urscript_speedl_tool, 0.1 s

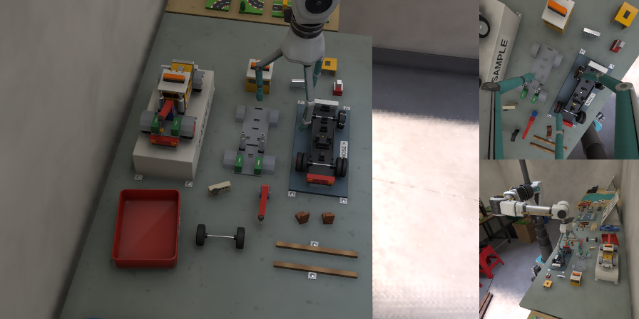R 139 902 856, -3 100 2, 97 4 -22, 117, tips 0 -65 200, 56 32 199, -56 33 200. Camera 1016, 3 79 61, 100 -3 0

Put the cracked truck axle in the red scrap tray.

speedl(in_tool([0.061, 0.061, 0.002, -0.03, 0.01, -0.38]), a=5)
rq_move(83)
set_thumb([0.000, 0.000, 0.000])
set_index([0.000, 0.000, 0.000])
set_middle([0.000, 0.000, 0.000])
